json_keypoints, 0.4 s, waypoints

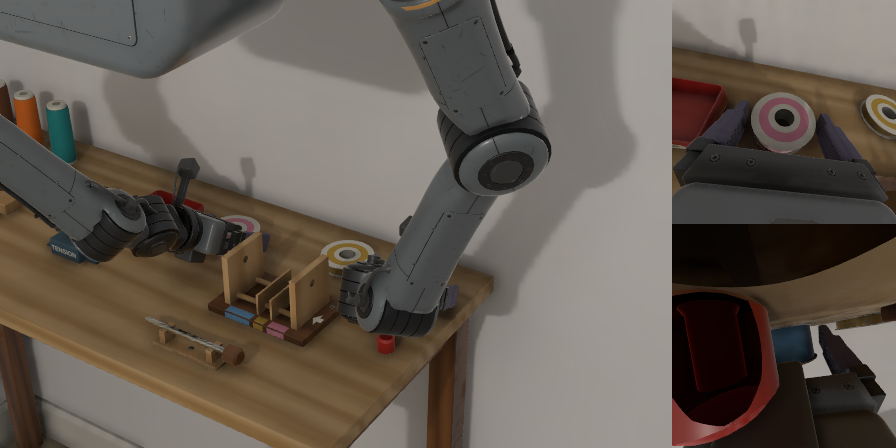R 452 -65 22, 85 15 -50, -17 98 0, 94. L 434 246 22, 87 0 -50, 0 -100 0, 94. Base. Camera -690 -705 909, 71 48 -51, 55 -83 -2
{"right": {"points": [350.1, -82.9, 81.9, 462.3, -120.9, 21.7, 442.5, -8.6, 22.0]}, "left": {"points": [329.7, 245.6, 81.0, 433.8, 188.6, 21.3, 434.0, 302.6, 21.7]}, "base": [0.0, 0.0, 0.000]}

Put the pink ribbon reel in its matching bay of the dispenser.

{"right": {"points": [351.5, -82.8, 80.7, 461.9, -110.6, 20.4, 445.4, -18.2, 20.7]}, "left": {"points": [329.6, 245.6, 81.4, 433.6, 198.5, 21.6, 433.7, 292.7, 21.8]}, "base": [0.0, 0.4, 0.000]}
